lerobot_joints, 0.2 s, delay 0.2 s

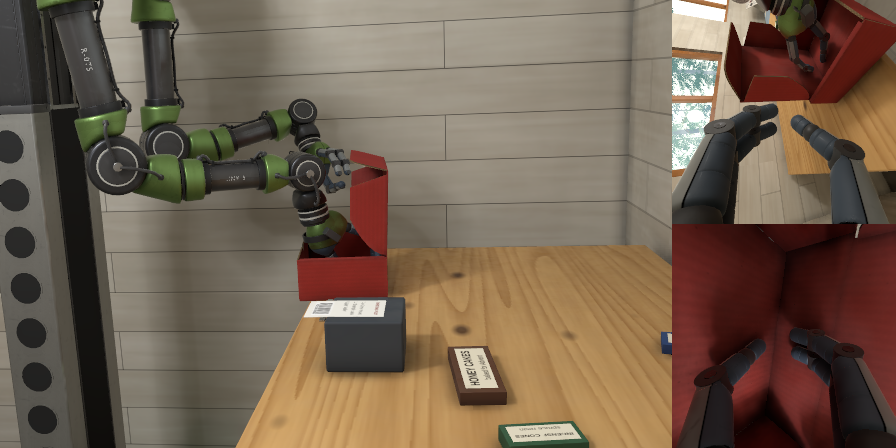R joints -27 2 88 0 -78 0, 548 15 821, 70 36 -62, 55 28 79, 27, tips 0 -29 148, 12 15 147, -12 15 147. L joints 31 -9 112 34 -99 -79, 469 228 965, 55 -79 -27, -16 22 -96, 14, tips 0 16 146, 12 -15 147, -12 -15 146. Torso joints 687. Base. Camera 673 -1435 1187, -13 97 -19, 99 12 -4
{"right_j1.pos": -26.6, "right_j2.pos": 1.6, "right_j3.pos": 87.9, "right_j4.pos": 0.0, "right_j5.pos": -77.5, "right_j6.pos": -0.5, "right_grip.pos": 21, "right_thumb_x.pos": 0.0, "right_thumb_y.pos": -29.2, "right_thumb_z.pos": 148.3, "right_index_x.pos": 11.5, "right_index_y.pos": 14.8, "right_index_z.pos": 146.8, "right_middle_x.pos": -11.5, "right_middle_y.pos": 14.9, "right_middle_z.pos": 146.7, "left_j1.pos": 31.2, "left_j2.pos": -8.8, "left_j3.pos": 112.1, "left_j4.pos": 34.5, "left_j5.pos": -98.6, "left_j6.pos": -79.2, "left_grip.pos": 11, "left_thumb_x.pos": 0.0, "left_thumb_y.pos": 16.1, "left_thumb_z.pos": 145.8, "left_index_x.pos": 11.5, "left_index_y.pos": -14.9, "left_index_z.pos": 146.9, "left_middle_x.pos": -11.5, "left_middle_y.pos": -14.8, "left_middle_z.pos": 146.5, "t1.pos": 687.1, "forward.pos": 0.0, "left.pos": 0.0, "turn_left.pos": 0.0}

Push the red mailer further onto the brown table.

{"right_j1.pos": -24.4, "right_j2.pos": 10.1, "right_j3.pos": 77.1, "right_j4.pos": 0.5, "right_j5.pos": -74.0, "right_j6.pos": -2.6, "right_grip.pos": 11, "right_thumb_x.pos": 0.0, "right_thumb_y.pos": -16.4, "right_thumb_z.pos": 146.1, "right_index_x.pos": 11.5, "right_index_y.pos": 14.6, "right_index_z.pos": 146.8, "right_middle_x.pos": -11.5, "right_middle_y.pos": 14.6, "right_middle_z.pos": 146.6, "left_j1.pos": 31.3, "left_j2.pos": -8.8, "left_j3.pos": 112.1, "left_j4.pos": 34.5, "left_j5.pos": -98.7, "left_j6.pos": -79.3, "left_grip.pos": 11, "left_thumb_x.pos": 0.0, "left_thumb_y.pos": 15.9, "left_thumb_z.pos": 145.8, "left_index_x.pos": 11.5, "left_index_y.pos": -15.3, "left_index_z.pos": 147.2, "left_middle_x.pos": -11.5, "left_middle_y.pos": -15.3, "left_middle_z.pos": 147.1, "t1.pos": 687.3, "forward.pos": 0.1, "left.pos": 0.0, "turn_left.pos": 0.0}
